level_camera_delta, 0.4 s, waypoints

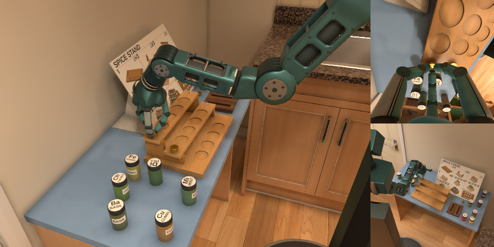R -111 550 766, 0 100 0, 81 0 -59, 10, tips 0 -13 152, 11 6 151, -13 8 153. Base. Camera 680, -2 57 82, 100 3 0

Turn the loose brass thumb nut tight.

R501508499500581500499t500501501i501501501m500500500 B500500500
